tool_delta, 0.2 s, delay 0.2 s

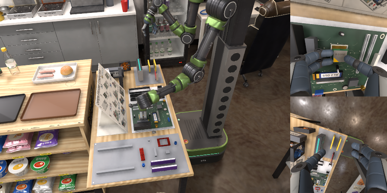R 6 773 1653, 0 100 0, 86 0 50, 65, tips 0 -42 145, 12 40 146, -12 40 146. L -61 1034 1012, -6 99 14, -12 -15 98, 24, tips 0 21 129, 12 -20 131, -12 -20 131. Base. Camera 1068, -3 65 76, 100 4 0

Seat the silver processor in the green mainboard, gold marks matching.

R500500500500500500501t500500500i500500500m500500500 L501501501500500500485t500496498i500501499m500502499 B500500500
